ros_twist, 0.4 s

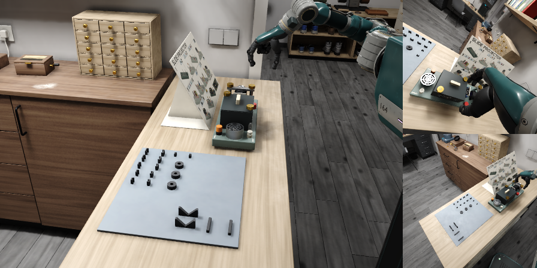R 303 -449 270, 2 0 -100, 89 -46 2, 60, tips 15 9 125, 24 84 125, 6 84 125, -10 41 66, -21 39 60. Base. Camera 672 781 695, -11 -87 -49, -99 12 2

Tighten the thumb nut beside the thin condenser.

twist: {linear: {x: -0.013, y: 0.069, z: -0.019}, angular: {x: 0.00, y: 0.01, z: 0.22}}
gripper: {position: 0.060}
thumb: {thumb_x: 0.000, thumb_y: 0.000, thumb_z: 0.000}
index: {index_x: 0.000, index_y: 0.000, index_z: 0.000}
middle: {middle_x: 0.000, middle_y: 0.000, middle_z: 0.000}
ring: {ring_x: 0.000, ring_y: 0.000, ring_z: 0.000}
little: {little_x: 0.000, little_y: 0.000, little_z: 0.000}
cmd_vel: {linear: {x: 0.000, y: 0.000}, angular: {z: 0.000}}
